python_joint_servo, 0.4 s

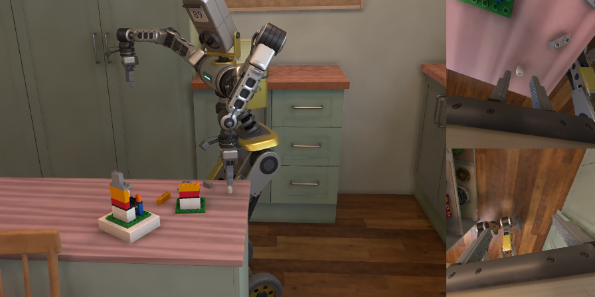R joints 137 63 -118 107 -67 98 -140, 389 -309 254, 0 0 -100, 0 -100 0, 110. L joints 10 136 -60 137 102 -30 -2, 173 433 54, -1 0 -100, -22 -98 0, 35. Torso joints 336. Base. Camera 634 1824 725, -28 -89 -36, -95 31 -3
right.servo_j([2.391, 1.097, -2.067, 1.864, -1.165, 1.712, -2.437])
right.gripper.move(0.110)
left.servo_j([0.166, 2.374, -1.049, 2.399, 1.788, -0.523, -0.043])
left.gripper.move(0.035)
torso.move(0.336)
base.move(0.000, 0.000, 0.000)

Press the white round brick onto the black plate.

right.servo_j([2.393, 1.096, -2.066, 1.862, -1.163, 1.714, -2.437])
left.servo_j([0.138, 2.376, -1.041, 2.397, 1.790, -0.503, -0.042])
torso.move(0.335)
